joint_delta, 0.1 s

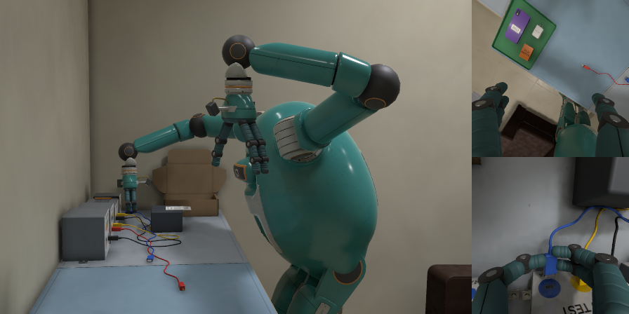R joints 82 81 -79 75 109 -70 -84, 516 -435 796, -5 18 -98, -5 98 18, 8, tips 0 -13 129, 12 9 130, -12 14 133. L joints 97 135 -60 120 -59 100 -46, 265 471 1091, 0 0 -100, 50 -87 0, 126, tips 0 75 145, 12 -74 147, -12 -74 147. Torso joints 427. Base. Camera 454 1600 1224, -16 -98 -10, -99 16 1

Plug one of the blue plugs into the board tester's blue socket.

R495481512449533479460492t500523483i500480487m500477484 B500500500
